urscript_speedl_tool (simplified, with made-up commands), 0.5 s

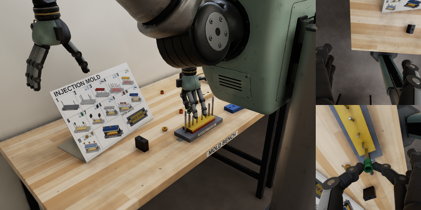R 113 518 1005, 1 100 -5, 45 -5 -89, 13, tips 0 -17 144, 23 78 145, 0 14 146, -23 82 144. L -272 243 686, 0 100 0, 72 0 69, 126, tips 0 76 145, 23 -74 147, 0 -74 147, -23 -74 147. Base. Camera 655, -2 45 89, 100 4 0

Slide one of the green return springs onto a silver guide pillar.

right: speedl(in_tool([0.005, 0.000, 0.019, 0.00, 0.00, 0.00]), a=5)
right: rq_move(254)
right: set_thumb([0.000, 0.000, 0.000])
right: set_index([0.000, 0.000, 0.000])
right: set_middle([0.000, 0.000, 0.000])
right: set_ring([0.000, 0.000, 0.000])
left: speedl(in_tool([0.001, 0.000, 0.000, 0.00, 0.00, 0.00]), a=5)
left: rq_move(0)
left: set_thumb([0.000, 0.000, 0.000])
left: set_index([0.000, 0.000, 0.000])
left: set_middle([0.000, 0.000, 0.000])
left: set_ring([0.000, 0.000, 0.000])
set_base([0.000, 0.000, 0.000])
